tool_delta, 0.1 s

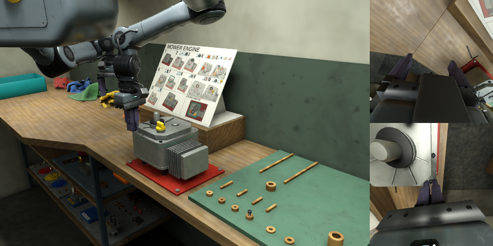R -191 377 1021, 0 100 -1, -63 -1 -77, 9. L -304 328 1286, 0 100 0, 94 0 -34, 94. Base. Camera 521, -1 34 94, 100 4 0

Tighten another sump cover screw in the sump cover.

R500501499500500482515 L500500500 B500500500
